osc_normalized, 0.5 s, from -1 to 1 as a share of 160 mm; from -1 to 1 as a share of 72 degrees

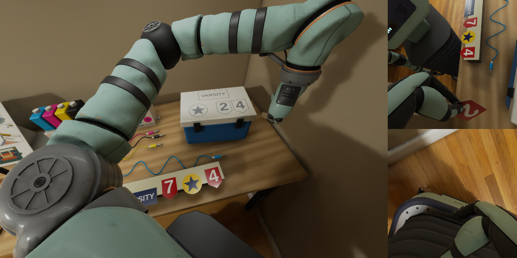R 57 -211 403, 35 82 -45, -28 -37 -89, 81, tips 13 -10 103, 18 89 104, 3 90 105. L 459 52 1058, 47 5 -88, 86 16 48, 0, tips 13 -33 104, 15 -42 105, 6 -38 53. Base. Head 36 44. Camera 132 48 1347, 48 42 -77, 58 -81 -8

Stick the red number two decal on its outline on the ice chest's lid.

[0.000, 0.000, 0.000, 0.000, 0.000, 0.000, -1.00, 0.000, 0.000, 0.000, 0.000, 0.000, 0.000, 0.000, 0.000, 0.000, 0.217, 0.783, -0.019, -0.023, -0.029, 0.388, 1.00, 0.000, 0.000, 0.000, 0.006, 0.010, 0.001, 0.000, 0.000, 0.000, 0.000, 0.000, 0.000, 0.000, 0.000]
